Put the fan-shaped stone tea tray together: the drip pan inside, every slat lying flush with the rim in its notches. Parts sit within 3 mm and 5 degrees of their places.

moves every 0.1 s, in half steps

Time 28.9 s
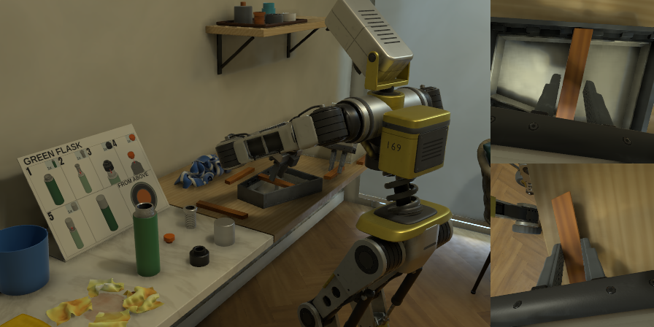C519 R583665711477591466417500555025e666599718 L525656672470591528568500573033e490613607

R472436480500524500500 L462442467500496500503
R460452472500532500500 L438458446500492500500
R454468469500536500500 L421476433500490500500e465470402
R450478467500538500500 L415492427500490500500e471466387
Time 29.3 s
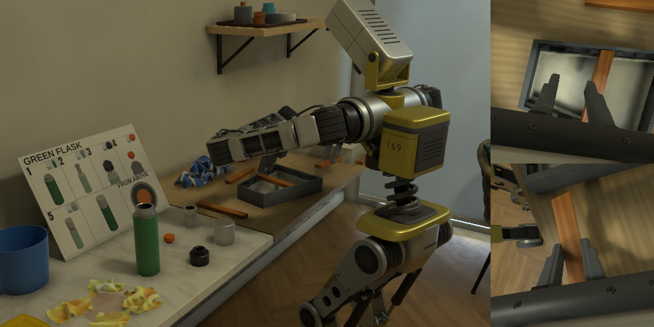C519 R576654705471592472431500572025e664597719 L513647662469591527565500576036e484606593

R450486467498538501500 L415500427500490500500
R450490467498538501500e464500510 L415504427498490501500
R450494467500538500500e455498510 L417508426497490499500
R449496465500540500500 L417512426499490498500
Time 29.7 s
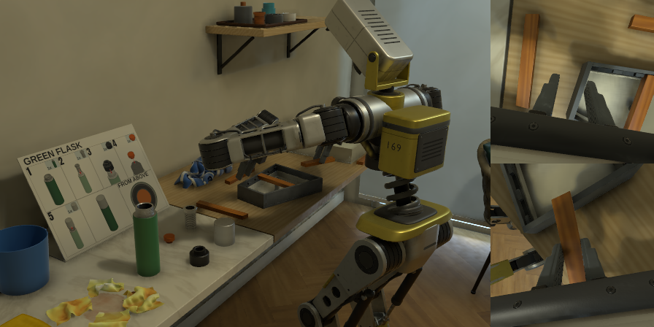C519 R565652698464591481453500589025e656597721 L495648646467591524559500581036e482599568

R449496465500540500500 L420524431500490500500
R452496466500538500500 L432542440500492500500
R452496466500538500500 L452552459498494501500
R450496467500538500500 L477550481
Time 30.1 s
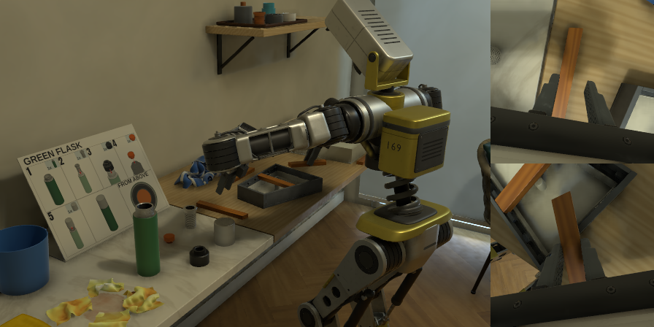C519 R554651691460592492481500598025e643599722 L481655634466591522554500584036e486595551

R450496467500538500500 L495536496
R453496467498540501500
R452496466499540503500
R452496466501538502500
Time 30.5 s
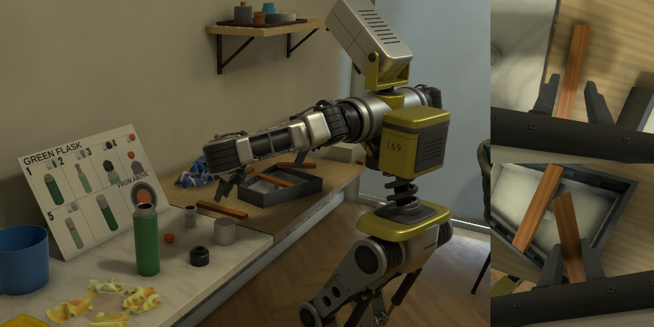C519 R544650683459591504510500600025e627602720 L480660633465591521554501584036e486596551

R452496466500538500500
R453496467500538500500e418498472
R455498466500538500500e419500464
R455498466500538500500
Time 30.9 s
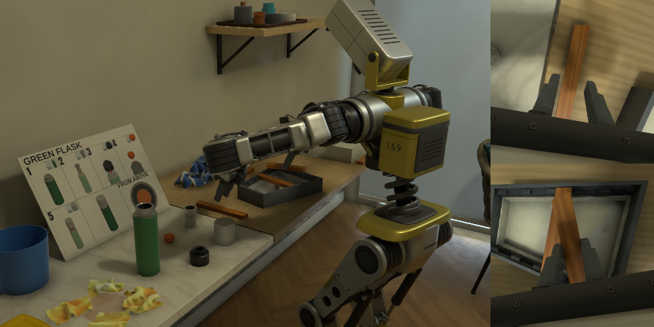C519 R533649676462591515537500593025e609602714 L480660633465591521554501584036e486596552

R454498465500538500500
R454500465500538500500
R454508465500534500500
R453518463501530502500
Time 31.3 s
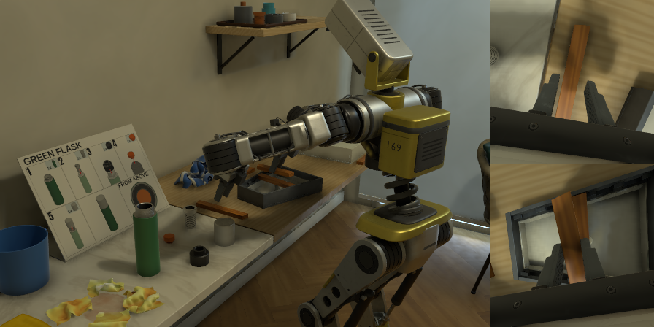C519 R523650669468592525561500579025e594604704 L480660633465591521553501584036e486596552

R461524470501520502500
R479528484
R496524498498502501500
hold
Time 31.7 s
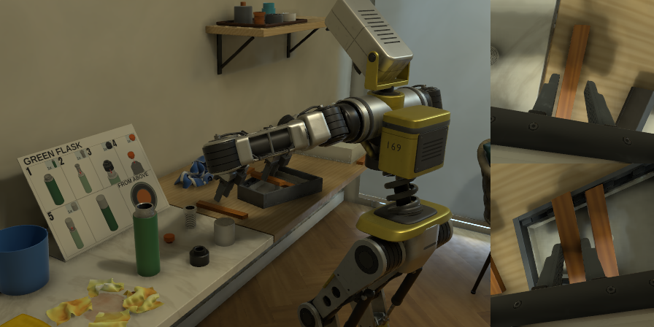C519 R518655665470591528568500573025e588607697 L480660633465591521554501584036e486596552

hold
hold
R500502500 L500514500
R500506500 L500530500503500501500
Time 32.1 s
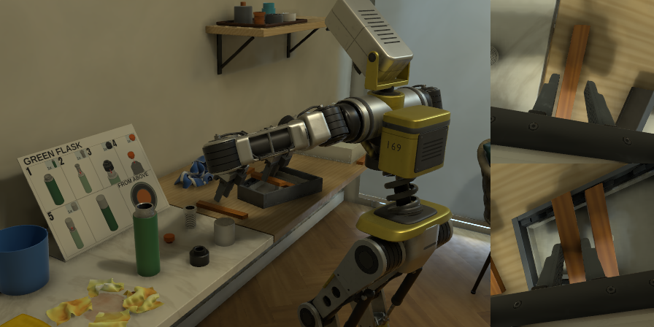C519 R518656665470591528568500573025e589607697 L480661633465591522553500584036e486597552

R500514500501500497500 L500538500
R500518500 L500538500500500500500
R500520500500500500500 L500532500
R500518500 L500524500500500500464
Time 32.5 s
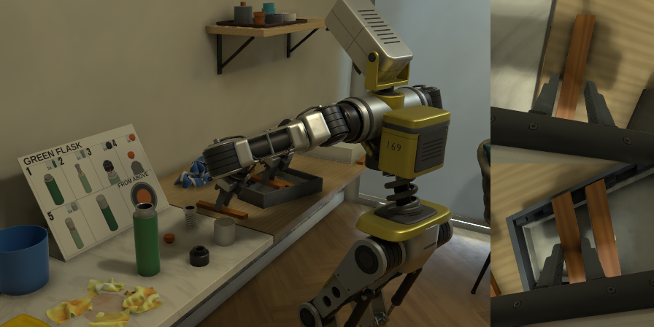C519 R518659665471592528568499573025e589609697 L480669633465591522553500584036e486599553

R500514500 L500514500
R500510500
hold
hold
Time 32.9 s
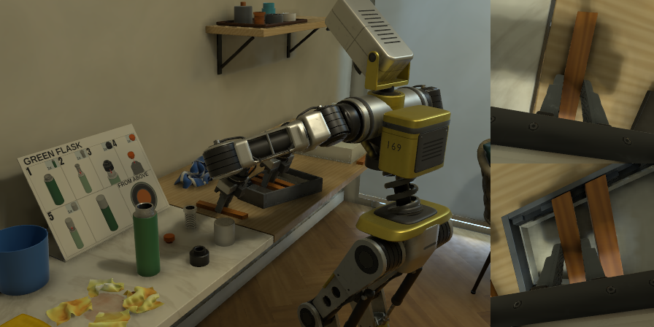C519 R518661665471591528568500573025e589609696 L480670633465591522553500585025e486600553

hold
hold
R500504500500500500510
R500504500500500500508
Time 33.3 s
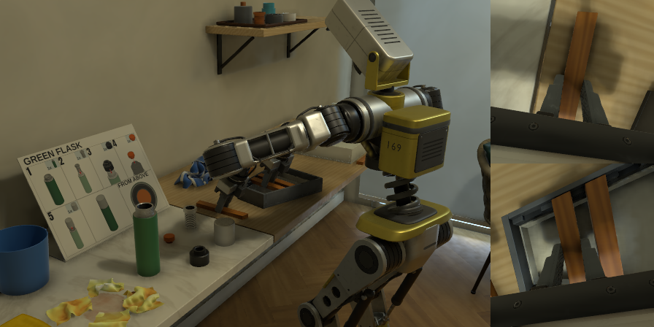C519 R518661665471591528568500573033e589609696 L480670633465591522553500585025e486600553

hold
hold
R500492500 L500492500
R500480500 L500474500
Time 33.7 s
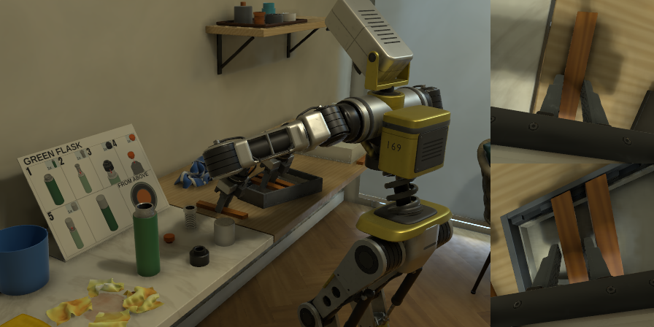C519 R518661665471591528568500573033e589609696 L480670633465591522553500584025e486600553

R505462504 L507448508
R513442513500496500500 L520428518500502500500
R532440530499488498500 L539428535500504500500
R554454552499478498500 L559444556500506500500e480510565
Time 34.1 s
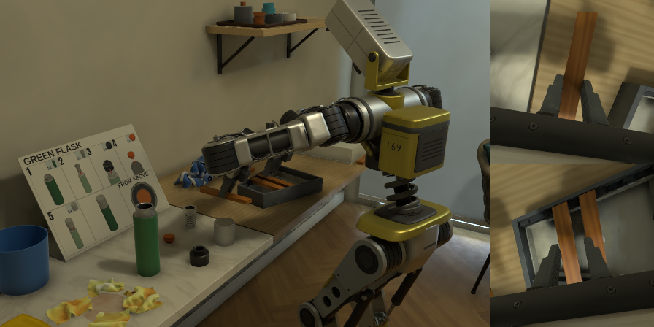C519 R521650668470592526565500576033e592604701 L484657637466591523555499584025e485598555

R569474566498470497500 L573464568500508500500
R575488572498464497500 L578478573500508500500
R576496569498462497500 L580488573500506500500
R576502569498462497500 L580492573500506500500
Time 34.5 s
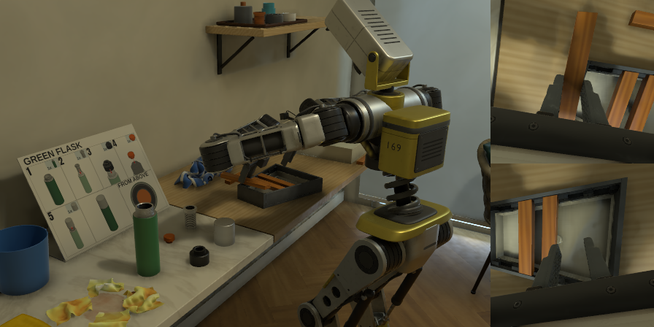C519 R537647682466592517544500590033e613602716 L501651652467591525559500581025e482604577

R577504571498462497500 L580494573500508500500
R577502571500462496500 L580494573500508500500e522516615
R577500571500462496500 L581494575500508500500
R577502571500462496500 L581494575500508500500
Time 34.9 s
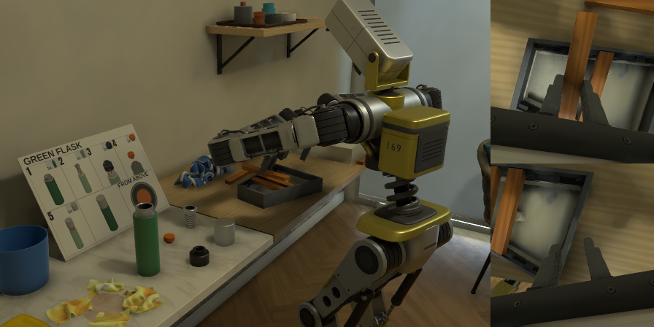C519 R553647698465593507518500598033e639599722 L518650668468591526564500577025e487609602

R578502570500462496500 L580494573502508499500e542488603
R578502570500462496500 L580496573503508501500e546478598
R577502571500462496500 L575506567
R577504571500460496500 L565518559500504500500
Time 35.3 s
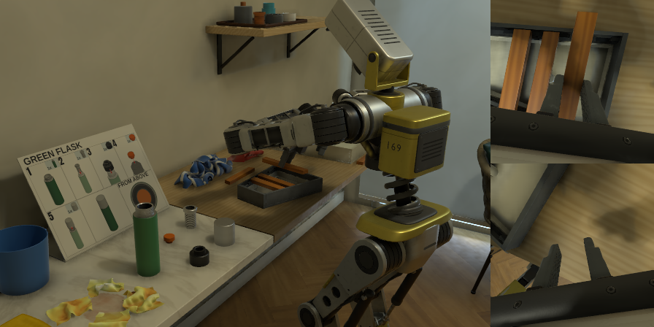C519 R570647713467594497490500599033e660596720 L535650684469591528567500574025e497607623

R578502570501460497500 L545526541
R579500572501462497500 L521528520502502499500
R579500572502462496500 L505522504502502499500
R577502571502460496500
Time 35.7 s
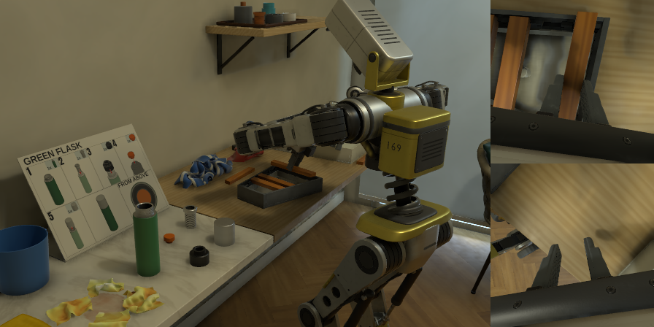C519 R587647728471595488462500593033e673593716 L541655689470591529568500573025e502610628

R578502573502460496500e522488490 L499504498
R579502572502462496500e517488493
R579502572502462496500 L500500500
R579504572502460496500
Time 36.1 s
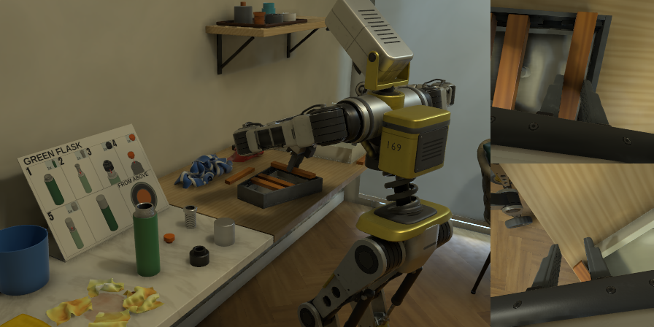C519 R604648744478596482437500578033e677591714 L541656689470591529569500573025e502610628

R579504572502462496500
R579510572503462498500
R572526567503468498500
R559546556503478498500
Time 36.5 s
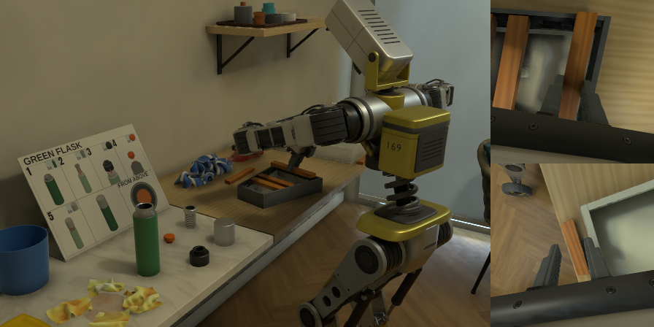C519 R621650759484596478419500559033e675592715 L541655689470591529569500573025e502610628

R540552539501486497500
R517546518
R503532505
hold
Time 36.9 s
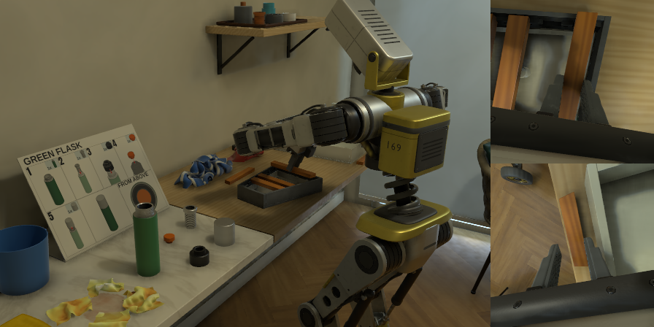C519 R626660764486596477416501554033e672595716 L541655689470591529569500573025e502610628

hold
hold
R498512501503500501500 L500502500
R497526499 L499506498
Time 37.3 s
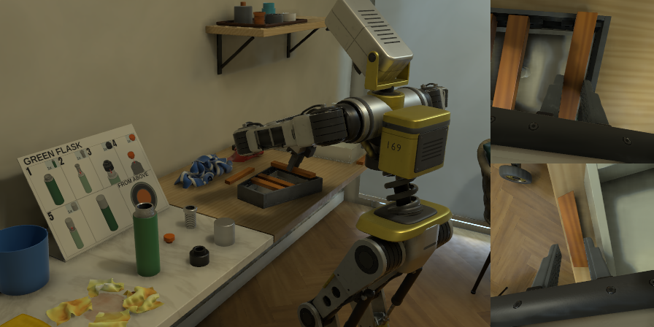C519 R626661764486597478416500554033e672596716 L541655689470591529569500573025e502610628

R496532500 L499514498
R495530503 L500518500
R497526502 L500518500
R500524500 L500518500
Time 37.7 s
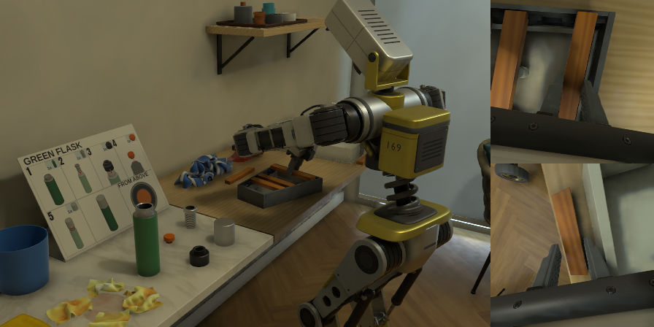C519 R625668764486597478416500554033e670598716 L541659689470591529569500573025e502611627

R500520500 L500514500
R500516500 L500510500
hold
hold
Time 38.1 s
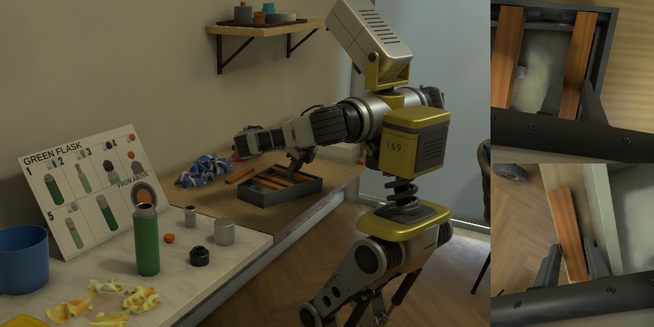C519 R626671764486597479416500554033e669599717 L541661689470591529569500573025e503612627

hold
R500500500500500500467
hold
hold
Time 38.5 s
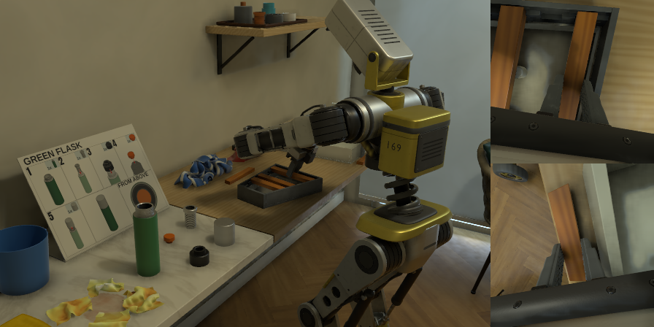C519 R625671764486597479416500554025e669599717 L541661689470591529569500573025e503612627

hold
hold
hold
L500502500500500500510
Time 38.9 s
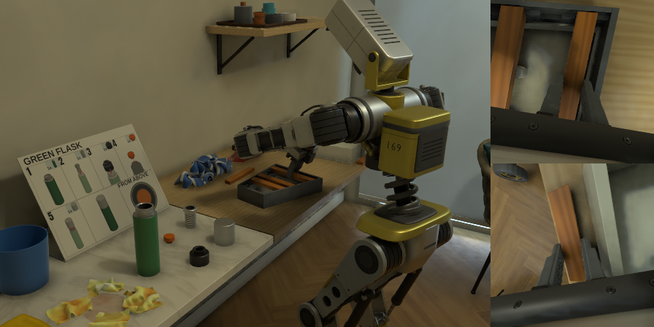C519 R625671764486597479416500554025e669599717 L541661689470591529569500573025e503612627

L500502500500500500508
hold
hold
hold
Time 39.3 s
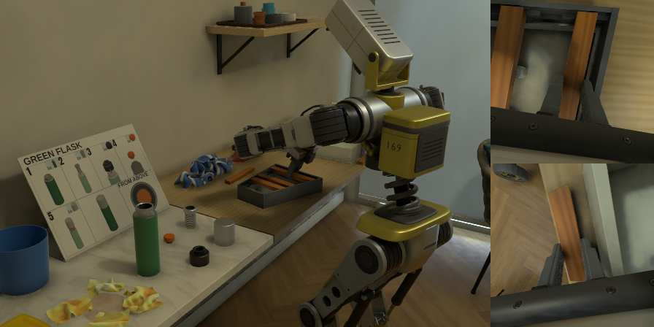C519 R626671764486597479416500554025e669599716 L541661689470591529569500573025e503612627

hold
hold
hold
R500490500 L500492500
